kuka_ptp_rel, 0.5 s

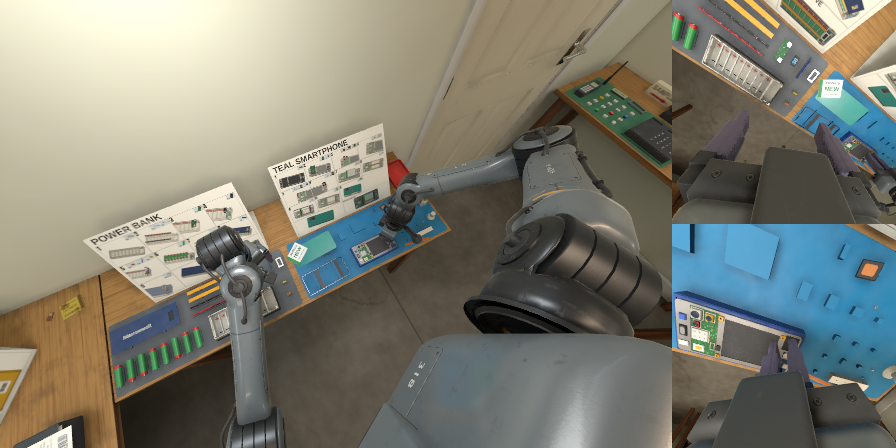R joints 5 72 -53 102 -46 -27 95, 252 -429 36, 0 0 -100, 9 -100 0, 14. L joints 24 -8 -41 89 25 -114 18, 462 -30 241, 0 0 -100, 0 -100 0, 94. Torso joints 594. Base. Head -52 66. Camera 197 -47 902, 25 -32 -91, -79 -62 0

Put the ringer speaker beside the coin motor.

R: PTP_REL {A1 7.27, A2 -0.26, A3 -0.29, A4 -5.56, A5 -8.16, A6 3.68, A7 -23.53}
R: GRIP(23.9)
